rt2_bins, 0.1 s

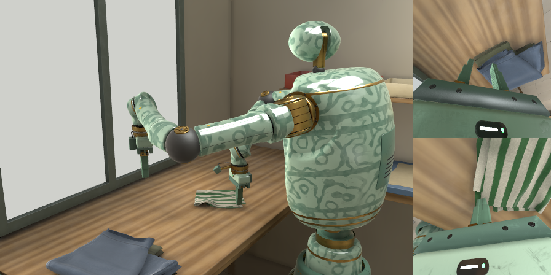R 386 -38 24, 1 0 -100, 75 -66 1, 0. L 518 352 236, 0 0 -100, -69 72 0, 39. Base. Camera -359 1367 685, 52 -82 -25, -84 -53 -1

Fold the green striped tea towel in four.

0 130 129 126 128 128 128 255 128 128 128 128 128 128 164 128 128 128
